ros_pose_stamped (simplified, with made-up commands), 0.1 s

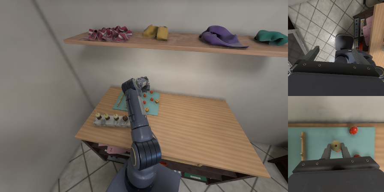R 355 -807 879, 15 -39 -91, -94 -35 0, 32. L 370 245 1285, 0 0 -100, 0 -100 0, 110. Base. Head -64 43. Camera 8 -76 1576, 32 -65 -69, -90 -44 0
right_pose: {position: {x: 0.3545, y: -0.8068, z: 0.8788}, orientation: {x: 0.802, y: -0.556, z: 0.179, w: 0.122}}
right_gripper: {position: 0.0315}
left_pose: {position: {x: 0.3704, y: 0.2448, z: 1.2849}, orientation: {x: -1.000, y: 0.000, z: 0.001, w: 0.000}}
left_gripper: {position: 0.1100}
base: {forward: 0.0000, left: 0.0000, turn_left: 0.000}
head: {pan: -1.119, tilt: 0.756}

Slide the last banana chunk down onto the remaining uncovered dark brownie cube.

right_pose: {position: {x: 0.3549, y: -0.7815, z: 0.8863}, orientation: {x: 0.800, y: -0.560, z: 0.178, w: 0.122}}
right_gripper: {position: 0.0308}
left_pose: {position: {x: 0.3704, y: 0.2447, z: 1.2849}, orientation: {x: -1.000, y: 0.000, z: 0.001, w: 0.000}}
base: {forward: 0.0002, left: 0.0001, turn_left: 0.000}
